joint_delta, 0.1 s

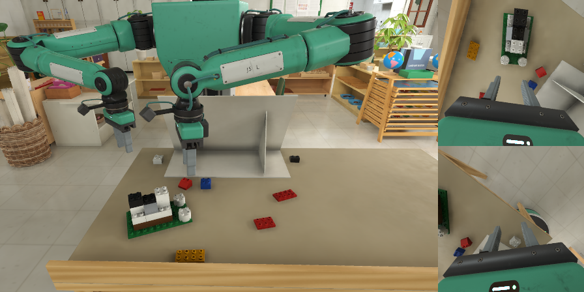R joints 81 43 -98 122 -103 82 110, 452 -150 847, -1 0 -100, -49 -87 0, 46. L joints 91 34 -101 102 88 -76 9, 579 123 888, 3 -4 -100, -86 -51 0, 46. Torso joints 607. Base. Camera 1081 336 1211, -86 -23 -45, -25 97 -1

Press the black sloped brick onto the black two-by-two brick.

L491581495569478514470500 B500500500
